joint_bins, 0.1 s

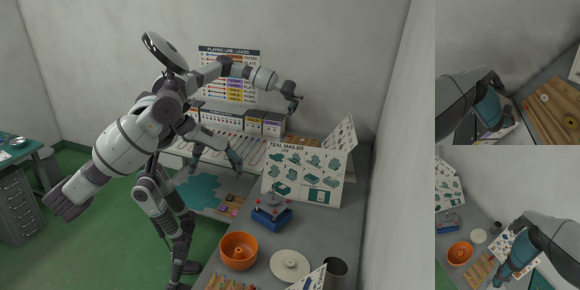R joints 123 111 -63 123 100 -92 14, 348 -579 575, 1 0 -100, 100 0 1, 119, tips 21 -14 152, 30 130 154, 6 130 155. L joints 114 65 -113 85 57 -78 90, 733 637 215, -9 4 -99, -44 -90 0, 14, tips 24 -34 133, 26 -82 135, 9 -55 92. Torso joints 524. Base. Camera 460 -1360 1127, -11 86 -51, 99 11 -3

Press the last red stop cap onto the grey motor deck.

128 128 129 128 128 128 128 255 128 128 128 128 128 128 128 128 128 123 126 126 121 128 134 131 31 128 128 128 128 128 128 128 128 128 127 128 128 128
